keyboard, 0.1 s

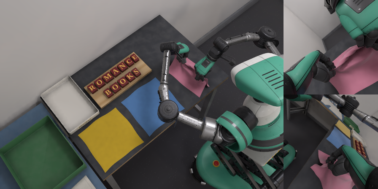R 277 1450 797, -1 100 -2, -77 -2 -64, 0, tips 13 42 121, 25 50 126, 5 54 122, -10 43 56, -22 42 51. L 175 1452 922, 0 100 -1, -78 -1 -63, 0, tips 16 -33 124, 24 -47 124, 7 -46 125, -10 -43 56, -22 -42 51. Base. Camera 1520, -3 90 44, 100 4 0

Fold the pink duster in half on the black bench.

R> a3 r9 s2 k1 j1 L> a3 r9 s3 k1 j1
